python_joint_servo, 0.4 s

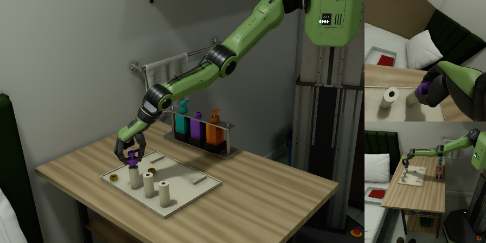R joints 43 30 36 -53 38, 617 -538 876, 0 0 -100, 60 -80 0, 27, tips 15 27 124, 24 69 125, 6 68 124, -10 42 57. Torso joints 781. Base. Camera 1615 103 1505, -84 -38 -40, -40 92 -5
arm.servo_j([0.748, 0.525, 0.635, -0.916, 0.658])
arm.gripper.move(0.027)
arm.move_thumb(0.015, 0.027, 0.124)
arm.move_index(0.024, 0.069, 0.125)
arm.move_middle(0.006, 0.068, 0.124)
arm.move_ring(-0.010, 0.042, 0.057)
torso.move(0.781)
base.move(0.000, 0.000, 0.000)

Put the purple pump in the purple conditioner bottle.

arm.servo_j([0.689, 0.553, 0.996, -1.265, 0.723])
arm.gripper.move(0.012)
arm.move_thumb(0.018, 0.052, 0.116)
arm.move_index(0.022, 0.055, 0.121)
arm.move_middle(0.006, 0.056, 0.120)
arm.move_ring(-0.010, 0.042, 0.056)
